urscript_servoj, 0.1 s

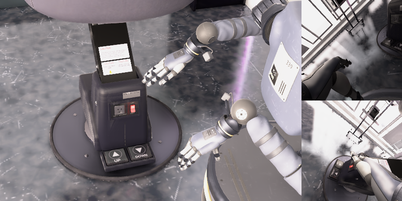R joints -46 46 27 140 37 -62 23, 322 -360 378, 0 0 -100, 100 0 0, 28, tips 60 101 76, 26 138 104, 4 150 105, -17 142 101, -38 118 92. L joints -11 -2 -55 126 -38 -94 41, 304 -27 337, 0 0 -100, -100 0 0, 96, tips 15 12 123, 21 -106 124, 4 -106 125, -13 -107 122, -28 -104 102. Torso joints 217. Camera 655 944 1382, -15 -76 -63, -99 16 4
servoj([-0.8003, 0.8045, 0.4784, 2.4493, 0.6528, -1.0821, 0.4083]) # right
rq_move(181) # right
set_thumb([0.060, 0.101, 0.076]) # right
set_index([0.026, 0.138, 0.104]) # right
set_middle([0.004, 0.150, 0.105]) # right
set_ring([-0.017, 0.142, 0.101]) # right
set_little([-0.038, 0.118, 0.092]) # right
servoj([-0.1844, -0.0267, -0.9644, 2.1940, -0.6659, -1.6350, 0.7102]) # left
rq_move(0) # left
set_thumb([0.015, 0.012, 0.123]) # left
set_index([0.021, -0.106, 0.124]) # left
set_middle([0.004, -0.106, 0.125]) # left
set_ring([-0.013, -0.107, 0.122]) # left
set_little([-0.028, -0.104, 0.102]) # left
set_torso([0.217])

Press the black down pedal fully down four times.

rq_move(255) # right
set_thumb([0.047, 0.086, 0.092]) # right
set_index([0.029, 0.120, 0.117]) # right
set_middle([0.005, 0.053, 0.101]) # right
set_ring([-0.012, 0.062, 0.108]) # right
set_little([-0.032, 0.072, 0.100]) # right
